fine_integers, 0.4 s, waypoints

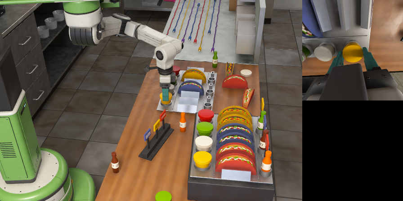R 650 79 880, 0 0 -100, -10 -100 0, 57. Base. Camera 595 -1459 1917, -1 82 -57, 100 -2 -4
64982,7908,87975,31376,-1495,-28,5748,0,0,0

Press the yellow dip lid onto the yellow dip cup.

64972,7919,87113,31368,-1494,-18,5262,4,-2,-3
